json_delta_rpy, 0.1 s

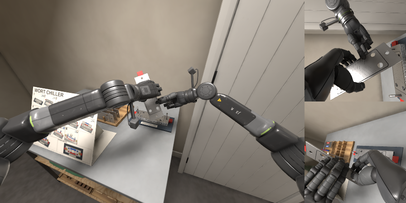R 640 -22 209, -19 95 -23, 86 5 -52, 0, tips 14 41 124, 22 55 125, 5 54 125, -10 43 56, -22 42 51. L 647 22 235, 80 7 -60, -26 93 -24, 65, tips 15 -7 124, 21 -87 125, 4 -87 125, -12 -87 122, -28 -84 109. Base. Head 1 18. Camera 209 1 477, 85 1 -53, 1 -100 0

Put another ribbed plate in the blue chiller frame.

{"right": {"index": {"index_x": -0.8, "index_y": 1.3, "index_z": -0.1}, "middle": {"middle_x": -0.4, "middle_y": 1.0, "middle_z": 0.0}}, "left": {"grip": 0.52}}
